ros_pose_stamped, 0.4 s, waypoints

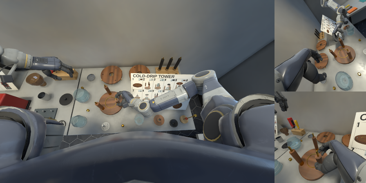R 312 118 138, -5 71 -71, 99 12 4, 32, tips 15 23 124, 24 70 125, 6 70 125, -10 40 66, -21 39 59. L 403 372 313, 2 -5 -100, -33 94 -5, 44, tips 15 -17 124, 24 -76 125, 6 -76 125, -10 -41 66, -21 -39 60. Base. Head -3 66. Camera 93 -1 766, 41 -2 -91, -5 -100 0
right_pose: {position: {x: 0.3124, y: 0.1177, z: 0.1384}, orientation: {x: -0.609, y: -0.695, z: -0.268, w: 0.274}}
right_gripper: {position: 0.0318}
right_thumb: {thumb_x: 0.0145, thumb_y: 0.0233, thumb_z: 0.1240}
right_index: {index_x: 0.0238, index_y: 0.0699, index_z: 0.1252}
right_middle: {middle_x: 0.0061, middle_y: 0.0703, middle_z: 0.1247}
right_ring: {ring_x: -0.0102, ring_y: 0.0400, ring_z: 0.0662}
right_little: {little_x: -0.0212, little_y: 0.0387, little_z: 0.0594}
left_pose: {position: {x: 0.4025, y: 0.3723, z: 0.3129}, orientation: {x: -0.170, y: 0.985, z: -0.026, w: 0.006}}
left_gripper: {position: 0.0442}
left_thumb: {thumb_x: 0.0146, thumb_y: -0.0169, thumb_z: 0.1238}
left_index: {index_x: 0.0239, index_y: -0.0760, index_z: 0.1251}
left_middle: {middle_x: 0.0064, middle_y: -0.0761, middle_z: 0.1249}
left_ring: {ring_x: -0.0099, ring_y: -0.0405, ring_z: 0.0661}
left_little: {little_x: -0.0214, little_y: -0.0388, little_z: 0.0597}
base: {forward: 0.0000, left: 0.0000, turn_left: 0.000}
head: {pan: -0.051, tilt: 1.150}

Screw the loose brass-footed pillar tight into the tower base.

right_pose: {position: {x: 0.3129, y: 0.1177, z: 0.1383}, orientation: {x: -0.610, y: -0.694, z: -0.268, w: 0.273}}
right_gripper: {position: 0.0046}
right_thumb: {thumb_x: 0.0165, thumb_y: 0.0464, thumb_z: 0.1173}
right_index: {index_x: 0.0222, index_y: 0.0573, index_z: 0.1222}
right_middle: {middle_x: 0.0056, middle_y: 0.0586, middle_z: 0.1211}
right_ring: {ring_x: -0.0102, ring_y: 0.0400, ring_z: 0.0642}
right_little: {little_x: -0.0212, little_y: 0.0388, little_z: 0.0579}
left_pose: {position: {x: 0.4024, y: 0.3724, z: 0.3129}, orientation: {x: -0.170, y: 0.985, z: -0.025, w: 0.006}}
left_thumb: {thumb_x: 0.0148, thumb_y: -0.0163, thumb_z: 0.1238}
left_index: {index_x: 0.0239, index_y: -0.0759, index_z: 0.1251}
left_ring: {ring_x: -0.0100, ring_y: -0.0402, ring_z: 0.0655}
left_little: {little_x: -0.0209, little_y: -0.0388, little_z: 0.0591}
